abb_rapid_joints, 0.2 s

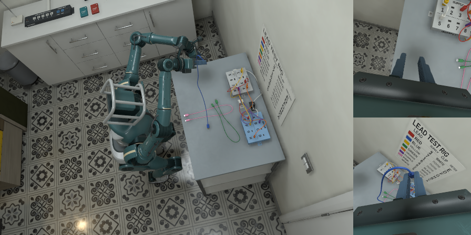R joints 143 -3 -85 53 -92 83 3, 502 78 523, 84 17 -52, 50 -60 62, 11. L joints 134 63 -121 99 -84 74 33, 525 357 176, 44 0 -90, 0 -100 0, 29. Torso joints 248. Base. Camera 405 -710 1699, -7 41 -91, 97 -19 -16
T_ROB_R: MoveAbsJ [143.2,-2.9,-84.8,53.2,-92.0,83.1,2.7], vmax, fine, tool0;
T_ROB_R: g_MoveTo 10.8;
T_ROB_L: MoveAbsJ [133.8,62.9,-121.0,98.6,-84.0,73.9,33.0], vmax, fine, tool0;
T_ROB_L: g_MoveTo 28.8;
Set_torso [247.8];
Set_base [0.0,0.0,0.0];

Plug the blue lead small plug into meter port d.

T_ROB_R: MoveAbsJ [145.7,-6.2,-82.9,47.6,-94.0,78.1,6.9], vmax, fine, tool0;
T_ROB_R: g_MoveTo 0.0;
